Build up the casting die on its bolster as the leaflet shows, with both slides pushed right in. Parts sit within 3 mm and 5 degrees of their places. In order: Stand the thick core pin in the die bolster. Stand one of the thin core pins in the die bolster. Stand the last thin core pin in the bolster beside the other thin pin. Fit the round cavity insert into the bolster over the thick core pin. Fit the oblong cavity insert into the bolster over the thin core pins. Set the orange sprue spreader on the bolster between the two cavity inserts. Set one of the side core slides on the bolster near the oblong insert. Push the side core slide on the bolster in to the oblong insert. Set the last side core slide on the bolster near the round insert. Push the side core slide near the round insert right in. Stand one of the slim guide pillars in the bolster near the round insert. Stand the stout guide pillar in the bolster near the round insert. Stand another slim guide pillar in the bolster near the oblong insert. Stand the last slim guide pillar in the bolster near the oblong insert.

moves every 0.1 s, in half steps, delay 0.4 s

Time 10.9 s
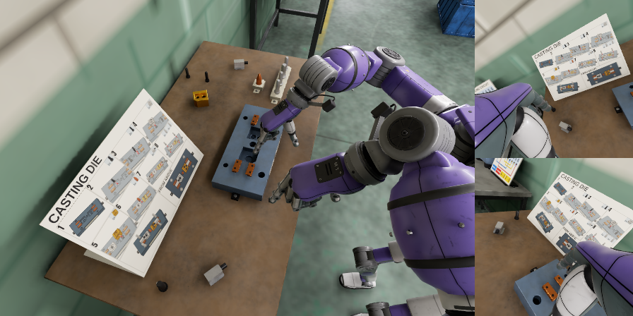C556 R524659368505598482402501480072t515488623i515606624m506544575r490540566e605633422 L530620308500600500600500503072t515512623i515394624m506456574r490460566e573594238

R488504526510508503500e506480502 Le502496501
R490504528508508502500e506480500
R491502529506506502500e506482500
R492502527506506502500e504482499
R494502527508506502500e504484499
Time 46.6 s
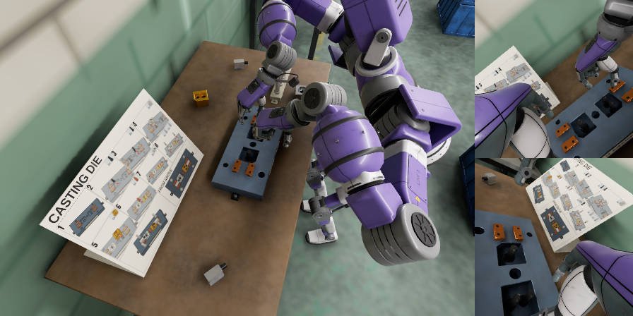C556 R506673413500600500410500456038t515511625i515584626m506544573r490540566e534609498 L521652369500600499592500460050t515498625i515409626m506457574r490460566e570623291

R432464559501518502500
R435470558502518501500
R446482549500514500500
R466500532500508500500e505500506
R482508518502506501500
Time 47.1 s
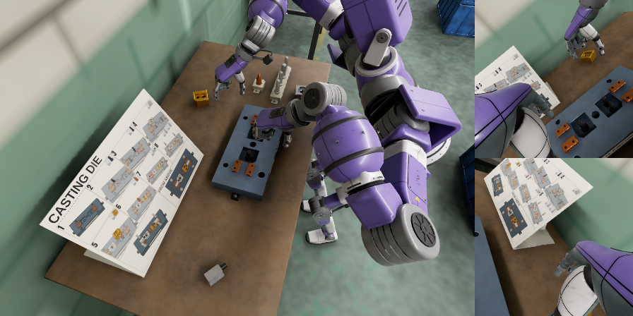C556 R487663429500600500404500472050t515502625i515591626m507543574r490540566e540608507 L521652369500600499592500460050t515498625i515409626m506457574r490460566e570623291

R492504506
hold
hold
hold
B500502496
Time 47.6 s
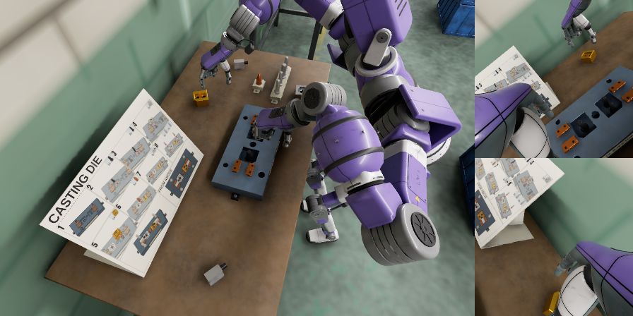C556 R479661437500600500402500480050t515502625i515591626m507543574r490540566e541608508 L521652369500600499592500460050t515498625i515409626m506457574r490460566e570623291

B501506484
B503512466
B505518451
B506522441
B506523436
B506523436
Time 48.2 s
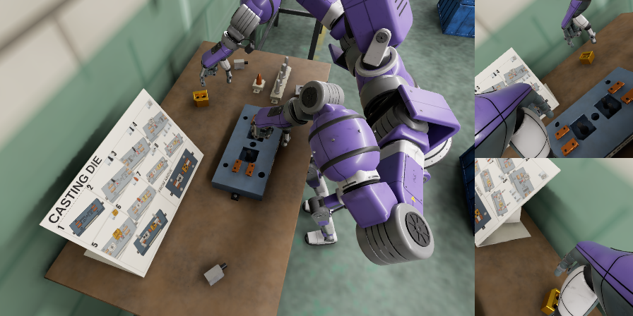C556 R480661442500600500401500485050t515502625i515591626m507543574r490540566e546608509 L519652371500600499590500456050t515498625i515409626m506457574r490460566e564623291

B505521442
B504516453
B503511467
B502505484
hold
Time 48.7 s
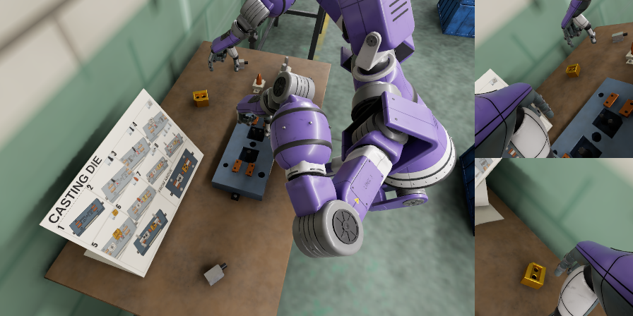C556 R487661461500600500400500508050t515502625i515591626m507543574r490540566e566608511 L508652383500600499577500436050t515498625i515409626m506457574r490460566e534623295

hold
R502500501
hold
hold
hold
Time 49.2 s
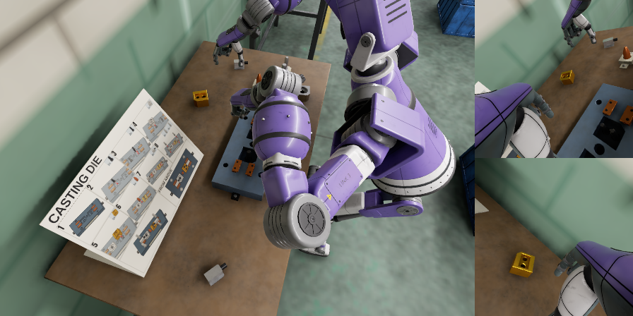C556 R489661466500600500401500514050t515502625i515591626m507543574r490540566e572608511 L506652387500600499573500432050t515498625i515409626m506457574r490460566e526623297

L507504511500508500500
L516508524500516500500
L527512535500524500500
L534516546500532500500
L539518551500534500500
L542520556500534500500
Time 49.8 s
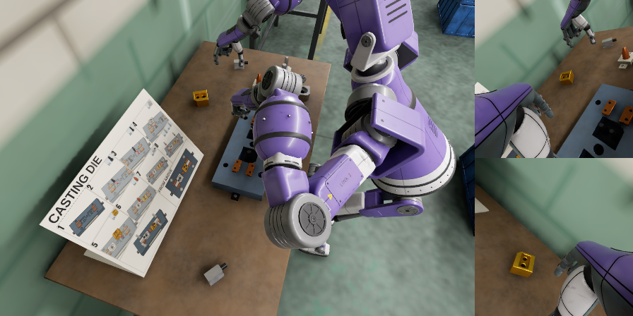C556 R490661466500600501401500514050t515502625i515591626m507543574r490540566e572608511 L507652388500600499570500429050t515498625i515409626m506457574r490460566e525623298

L543520559502534499500e465496548
L544522561502534499500e464496552
L548522564500534500500
L552526570500534500500
L556528577502534499500
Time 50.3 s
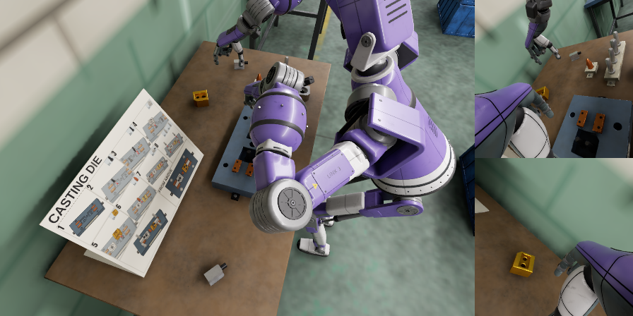C556 R489661466500600501401500514050t515502625i515591626m507543574r490540566e572608511 L517657402499600499546499411050t515498625i515409626m506457574r490460566e516623308

L558528578501532498500
L558528578500530500500e465504602
L558530578502526501500e475502605
L558530580502522499500
L558530580502518499500
